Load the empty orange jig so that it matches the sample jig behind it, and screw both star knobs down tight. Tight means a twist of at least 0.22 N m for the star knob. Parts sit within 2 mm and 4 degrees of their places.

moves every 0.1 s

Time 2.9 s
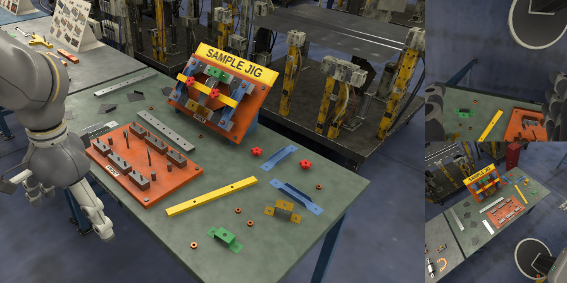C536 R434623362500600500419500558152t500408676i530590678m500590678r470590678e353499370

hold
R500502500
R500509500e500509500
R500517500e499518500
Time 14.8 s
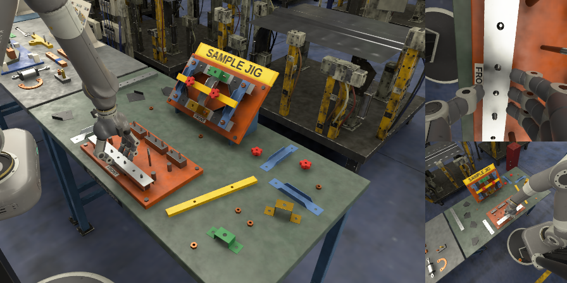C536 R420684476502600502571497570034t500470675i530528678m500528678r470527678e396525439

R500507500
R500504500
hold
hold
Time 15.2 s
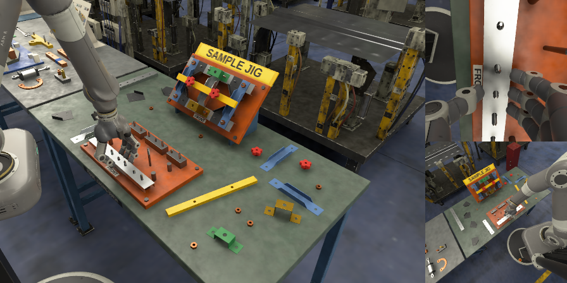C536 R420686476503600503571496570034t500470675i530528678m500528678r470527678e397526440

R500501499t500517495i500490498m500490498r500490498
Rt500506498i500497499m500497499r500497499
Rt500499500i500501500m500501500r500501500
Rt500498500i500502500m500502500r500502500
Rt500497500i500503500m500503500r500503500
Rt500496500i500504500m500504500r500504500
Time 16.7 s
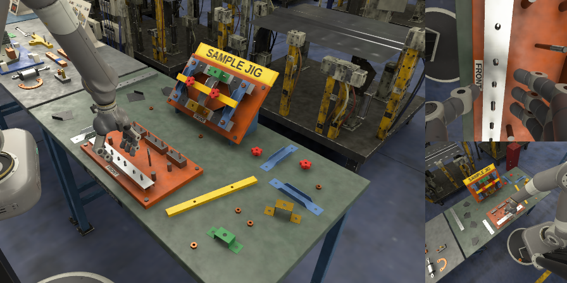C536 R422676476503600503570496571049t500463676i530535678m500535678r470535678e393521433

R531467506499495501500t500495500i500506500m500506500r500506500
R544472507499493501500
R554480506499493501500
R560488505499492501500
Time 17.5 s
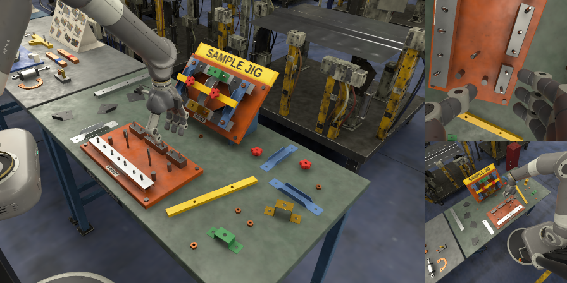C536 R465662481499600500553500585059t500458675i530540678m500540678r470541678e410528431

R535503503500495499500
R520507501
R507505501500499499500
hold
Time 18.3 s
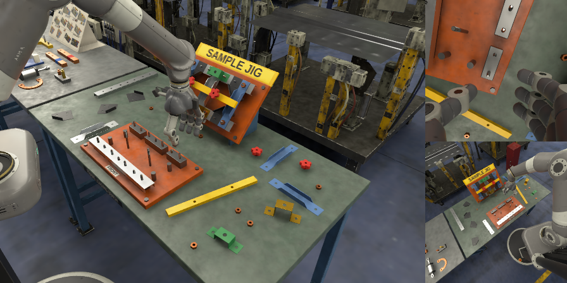C536 R476664482500600500549500587059t500458675i530540678m500540678r470541678e417533432

B505500513
B508500523
R500500501 B511500533
R499500501 B514501542
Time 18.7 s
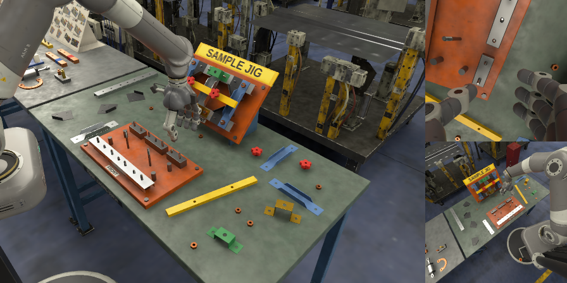C536 R473664491500600500544500590059t500458675i530540678m500540678r470541678e417533438

B517501550
B520501556
R500500501 B522501562
B524501568
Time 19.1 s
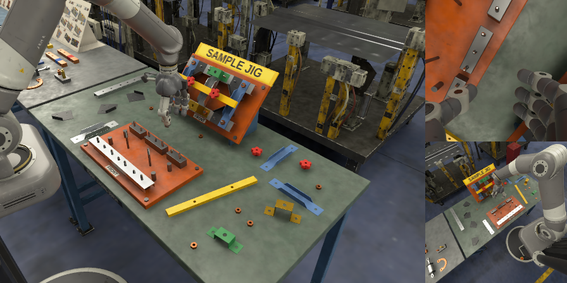C536 R463664515500600500528500596059t500458675i530540678m500540678r470541678e416533453

B526502574
B527502578
B528502578
B528502579
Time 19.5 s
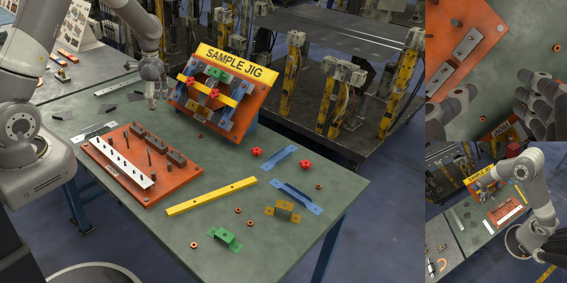C536 R442664544500600500505500600059t500458675i530540678m500540678r470541678e412533473

B528502580
R499500500 B528502579
B528502577
B526502574
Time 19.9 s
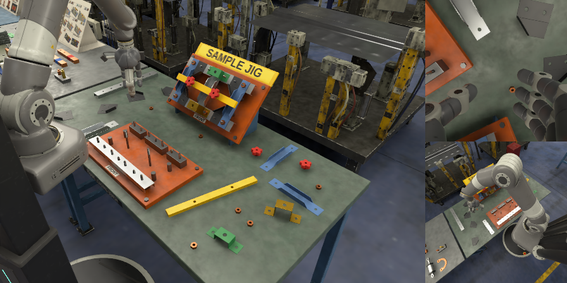C536 R414664568500600500481500598059t500458675i530540678m500540678r470541678e402533492

B524502569
B523502563
B521501556
R501500500 B518501549
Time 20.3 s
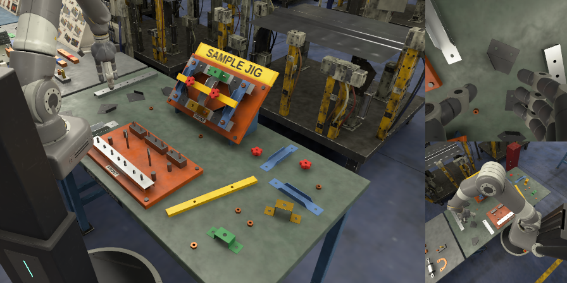C536 R387664583500600500462500592059t500458675i530540678m500540678r470541678e390533505

B515501543
B512501535
B508501525
R502500500 B505501515
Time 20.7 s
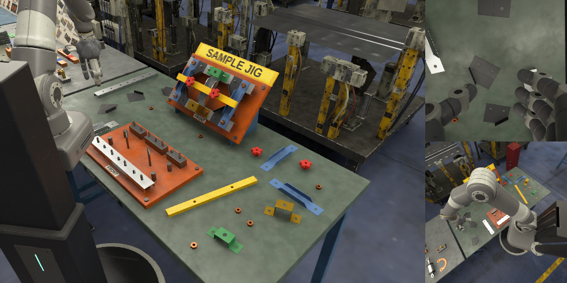C536 R372664588500600500452500588059t500458675i530540678m500540678r470541678e383533512

hold
hold
hold
hold
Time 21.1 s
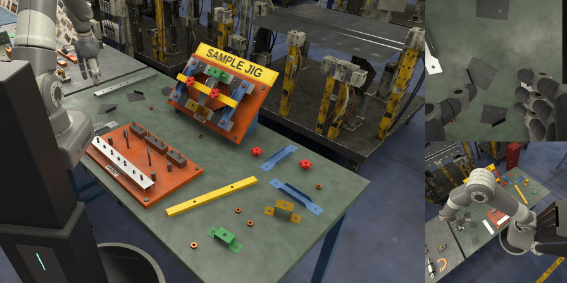C536 R371664589500600500451500587059t500458675i530540678m500540678r470541678e383533512

hold
R504504510500499500500
R509509521500497500500
R514515533500495500500
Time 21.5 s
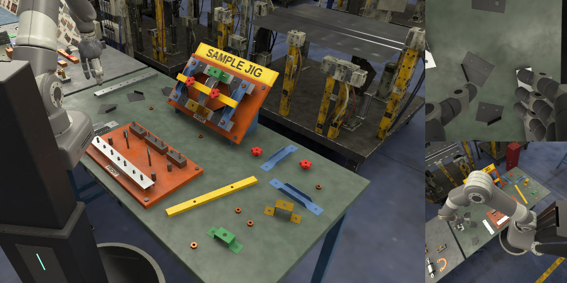C536 R373666595500600500448500586059t500458675i530540678m500540678r470541678e384536516

R517518541501493501500
R519520545501492501500
R520522548502492501500
R521523549502492500500
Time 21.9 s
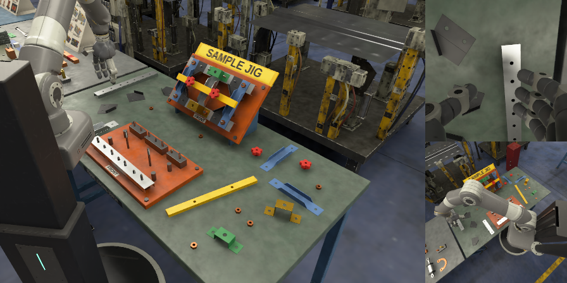C536 R381676615499600500439499579059t500458675i530540678m500540678r470541678e388552530

R521522547502492500500
R520521544502493501500
R517519539502494501500
R512518527502495500500
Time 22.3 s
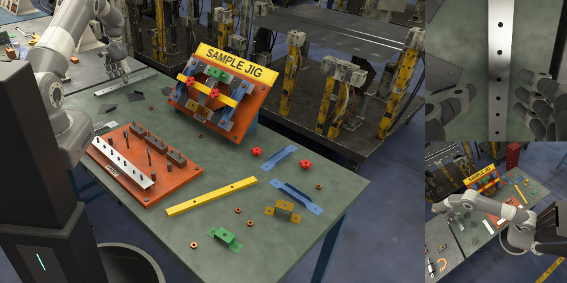C536 R389685633497600501431498572059t500458675i530540678m500540678r470541678e392573541

R506515515502497500500
R503508506
hold
R500500500
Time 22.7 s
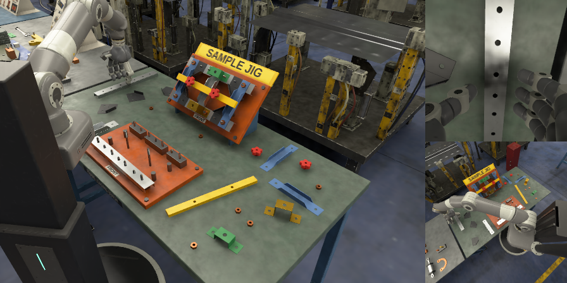C536 R390688636497600502430497571059t500458675i530540678m500540678r470541678e392580544

hold
R500501500
R500505501500499500500
R499511501
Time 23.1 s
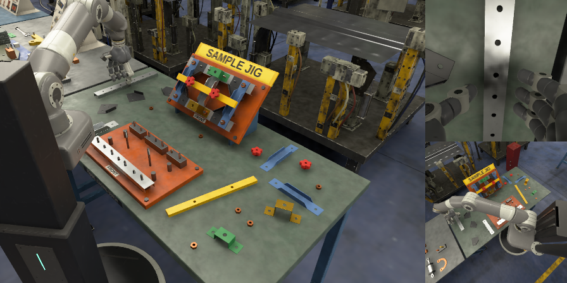C536 R390689636497600502429496570059t500458675i530540678m500540678r470541678e392580544

R499513500
R500512499
R501507500501500499500
R500504500t500504500i500496500m500496500r500496500
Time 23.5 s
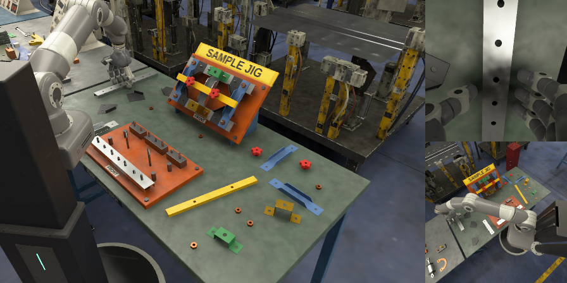C536 R389694636498600503429497570059t500458675i530540678m500540678r470540678e392583545

R499502500i500495500m500495500r500495500
Rt500504500i500495500m500495500
R501500500t500504500i500495500m500495500r500495500
Rt500504500i500495500m500495500r500495500
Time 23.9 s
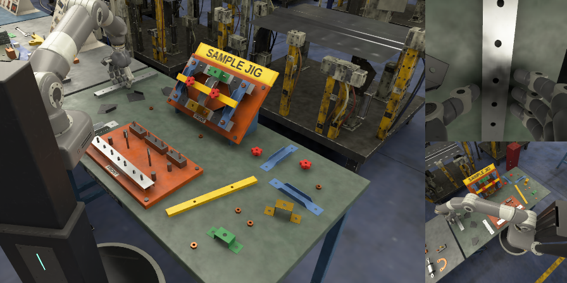C536 R389694636498600503429497570048t500463676i530534678m500534678r470535678e392583545

Rt500504500i500495500m500495500r500495500
Rt500504500i500495500m500495500r500495500
Rt500504500i500495500m500495500r500495500
Rt500504500i500495500m500495500r500495500
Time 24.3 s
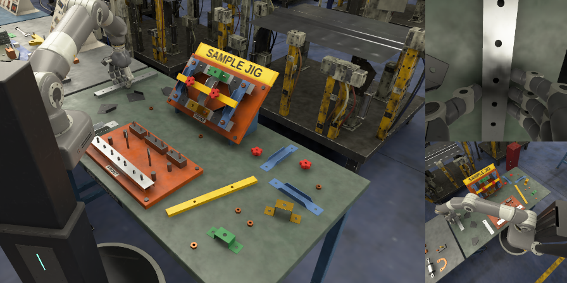C536 R389694636498600503429497570038t500467676i530528678m500528678r470529678e392583545

Rt500504500i500495500m500495500r500495500
Rt500500501i500499500m500499500r500501500
Rt500509498i500496499m500496499r500497499
Rt500518494i500492497m500492497r500492497
R500495499t500524491i500487496m500487496r500488496
R500488497500501501500
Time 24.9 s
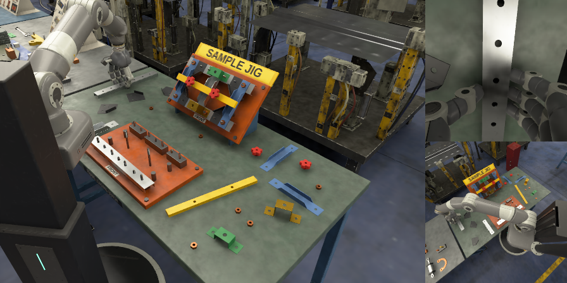C536 R389693636498600503429497570034t500469675i530527678m500527678r470527678e392583544

R501479488500504500500t500523492i500487496m500486496r500487497
R503475475500508500500
R503475463501512500500
R504477455500516500500
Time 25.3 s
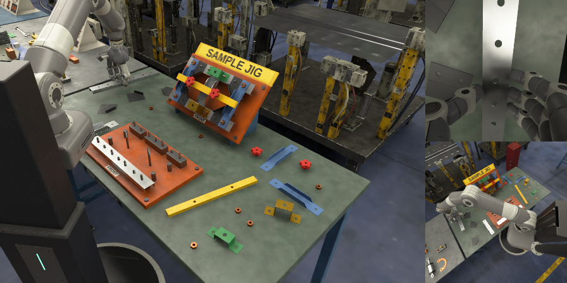C536 R391684623498600504440496580034t500469675i530527678m500527678r470527678e394566538

R505479448499518500500
R506481443499519500500
R507481440499520499500
R508481440499520499500
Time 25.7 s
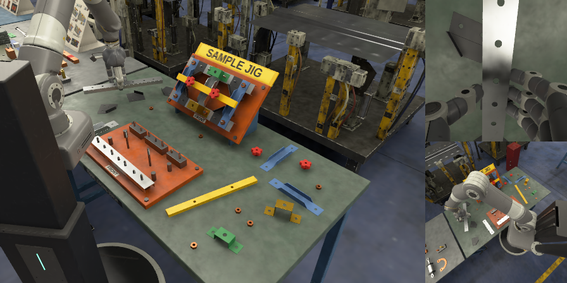C536 R394676598500600504466496594034t500469675i530527678m500527678r470527678e393544523

R508482440499520500500
R510483440499521500500
R514485441499521500500
R517486441499520500500
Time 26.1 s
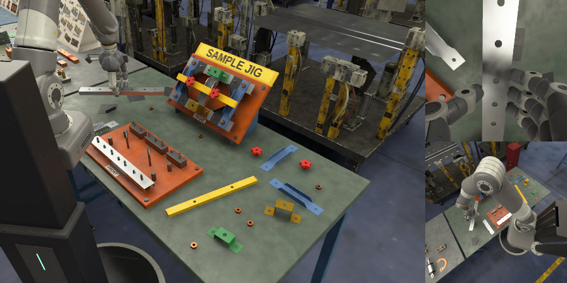C536 R400669572501600505497495600034t500469675i530527678m500527678r470527678e391529505

R522489443498519500500
R527492444498519500500
R531495446499519500500
R534498448499518500500
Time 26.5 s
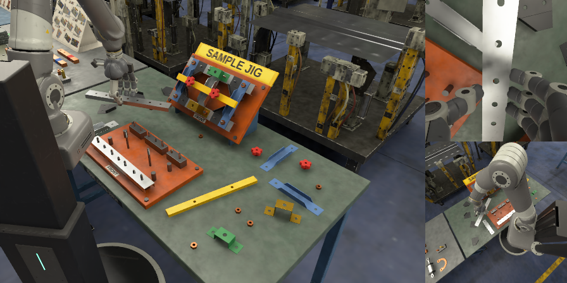C536 R413667548501600504526495596034t500469675i530527678m500527678r470527678e392520489

R536501449499517500500
R538503450499517500500
R539505451499517500500
R539507452499518500500
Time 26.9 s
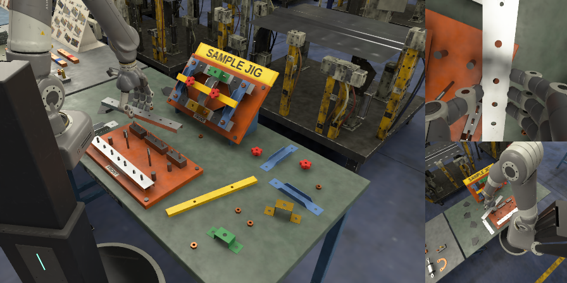C536 R430669527501600504550496586034t500469675i530527678m500527678r470527678e396517480

R537510453499518500500
R535512456499517499500
R528514465499514499500
R518515477499509500500
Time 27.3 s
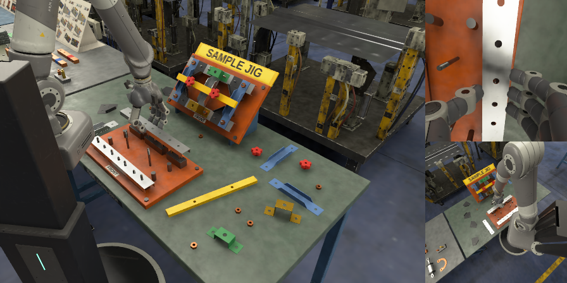C536 R444675510502600503569497572034t500469675i530527678m500527678r470527678e403518479

R509511489499505499500
R503503497
hold
hold
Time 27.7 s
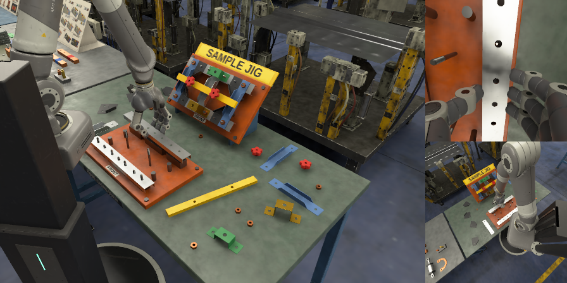C536 R445677508503600503571496570034t500469675i530527678m500527678r470527678e406520481

hold
hold
R500499500
R500499501
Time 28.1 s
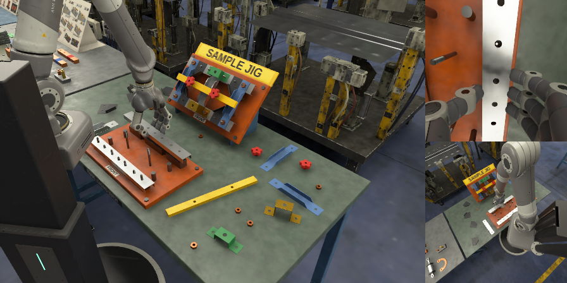C536 R445677508503600502571496570034t500469675i530527678m500527678r470527678e406520481

hold
hold
hold
R500501499499500499500
R500503498498500498500
